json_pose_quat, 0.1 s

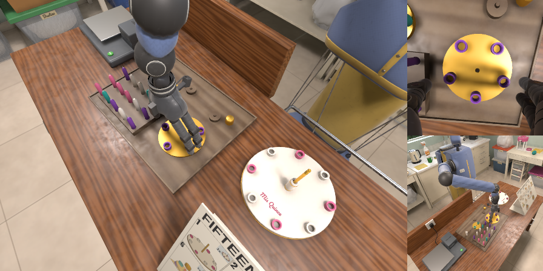R 806 -147 72, -1 0 -100, -26 97 1, 151, tips 0 -87 177, 15 86 178, -15 86 178. Camera 898 178 594, -26 -43 -86, -85 52 0
{"arm": {"position": [0.806, -0.147, 0.072], "rotation": [0.003, 0.129, -0.992, -0.002], "gripper": 0.151, "thumb": [0.000, -0.087, 0.177], "index": [0.015, 0.086, 0.178], "middle": [-0.015, 0.086, 0.178]}}

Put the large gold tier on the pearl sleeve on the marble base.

{"arm": {"position": [0.805, -0.146, 0.067], "gripper": 0.150, "index": [0.015, 0.085, 0.178], "middle": [-0.015, 0.085, 0.178]}}
